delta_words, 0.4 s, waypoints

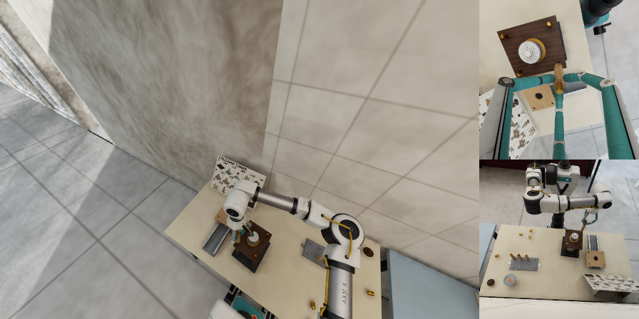R -11 810 285, 1 100 0, -98 1 -20, 17, tips 0 -15 199, 13 7 199, -13 8 199. Base. Camera 1148, 0 71 70, 100 0 0

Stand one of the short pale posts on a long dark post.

R right 1 down 7 near 1 tipaway 0 close 15t500509497i488493495m512492495 B500500500
